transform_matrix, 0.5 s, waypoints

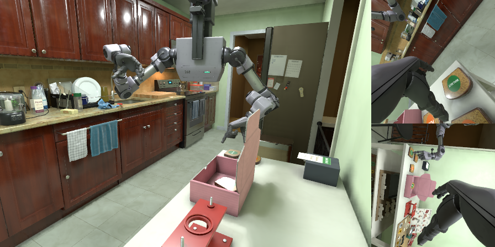R 508 -220 385, 80 29 -53, -34 94 0, 96, tips 15 -12 123, 26 105 124, 5 106 125, -16 106 122, -40 102 103. L 340 252 73, 33 -10 -94, 17 99 -4, 71, tips 15 12 123, 26 -105 124, 5 -44 74, -11 -40 66, -27 -38 59. Base. Camera 1320 286 404, -93 -27 -24, -28 96 2
right matrix: -0.501 -0.342 0.795 0.508 -0.179 0.940 0.291 -0.220 -0.847 0.003 -0.532 0.385; gripper: 0.096; thumb: 0.015 -0.012 0.123; index: 0.026 0.105 0.124; middle: 0.005 0.106 0.125; ring: -0.016 0.106 0.122; little: -0.040 0.102 0.103
left matrix: -0.928 0.166 0.335 0.340 0.142 0.985 -0.097 0.252 -0.346 -0.043 -0.937 0.073; gripper: 0.071; thumb: 0.015 0.012 0.123; index: 0.026 -0.105 0.124; middle: 0.005 -0.044 0.074; ring: -0.011 -0.040 0.066; little: -0.027 -0.038 0.059
base: 0.000 0.000 0.000

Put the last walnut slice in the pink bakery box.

right matrix: -0.500 -0.341 0.796 0.508 -0.179 0.940 0.290 -0.220 -0.847 0.002 -0.531 0.385
left matrix: -0.922 0.209 0.326 0.321 0.180 0.977 -0.118 0.253 -0.343 -0.051 -0.938 0.063; gripper: 0.072; index: 0.026 -0.105 0.125; middle: 0.005 -0.043 0.074
